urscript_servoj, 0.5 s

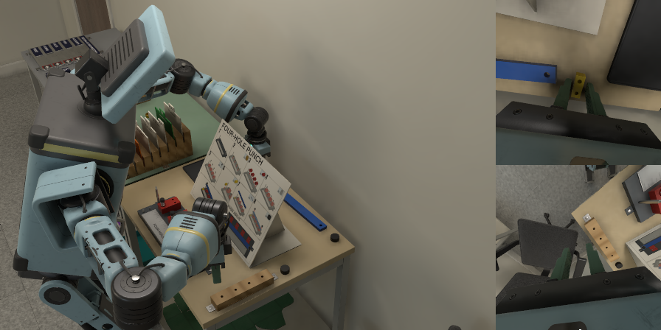R joints 117 72 -103 136 87 -84 65, 338 -297 182, 0 0 -100, 1 100 0, 30. L joints 100 46 -107 77 88 -64 52, 542 354 16, 0 0 -100, -34 94 0, 28. Torso joints 457. Base. Camera 330 -1306 1280, 8 80 -60, 99 -13 -4
servoj([2.0500, 1.2502, -1.7986, 2.3755, 1.5158, -1.4668, 1.1318]) # right
rq_move(186) # right
servoj([1.7376, 0.8089, -1.8659, 1.3354, 1.5367, -1.1224, 0.9011]) # left
rq_move(191) # left
set_torso([0.457])
set_base([0.000, 0.000, 0.0000])

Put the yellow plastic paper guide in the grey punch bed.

rq_move(255) # left
set_base([0.000, 0.000, 0.0001])
